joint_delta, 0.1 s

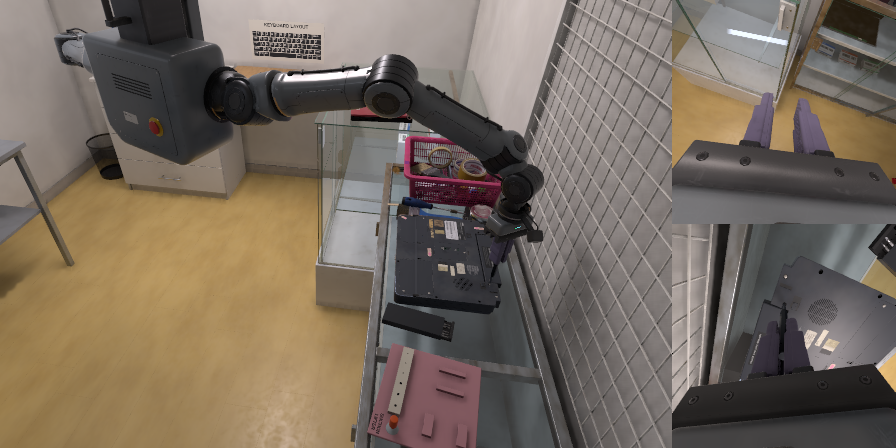R joints -21 111 -44 58 -35 48 23, 208 -850 1081, 0 0 -100, -83 56 0, 9. L joints 60 83 -64 123 -43 9 -105, 477 259 1164, 43 -61 -67, -82 -57 0, 26. Torso joints 544. Base. Camera -663 -917 1758, 68 42 -60, 53 -84 2

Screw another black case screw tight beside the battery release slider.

R507468562462392480692492 B500500500
